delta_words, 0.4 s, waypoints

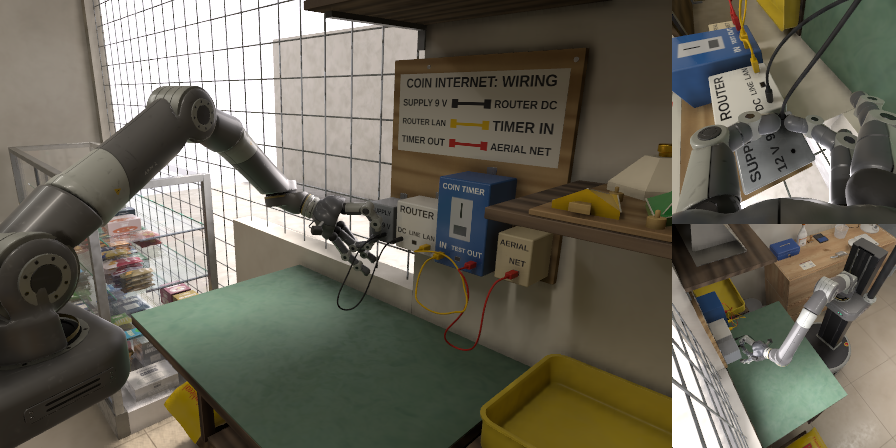R 106 350 1120, 90 35 -24, -26 91 34, 4, tips 0 -16 159, 30 94 176, 0 11 161, -30 94 176. Camera 1384, 0 27 96, 100 0 0

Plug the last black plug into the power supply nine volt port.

R right 10 up 1 away 7 tipaway 0 close 4t500520486i500500500m500470477r500500500
